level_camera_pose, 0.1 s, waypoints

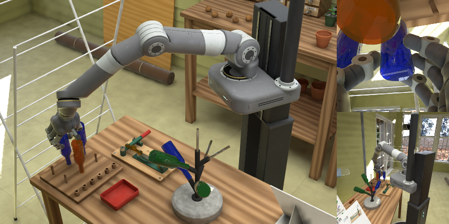R -473 1223 1565, -26 91 33, -81 -2 -58, 41, tips 0 -28 174, 30 23 176, 0 36 178, -30 20 175. Base. Camera 1388, -2 58 82, 100 3 0
R382806641474591533419498442041t500500500i500500500m500500500r500500500 B500500500

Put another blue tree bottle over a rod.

R382802641475591533419499442026t500524491i500489497m500471492r500495498 B501500500
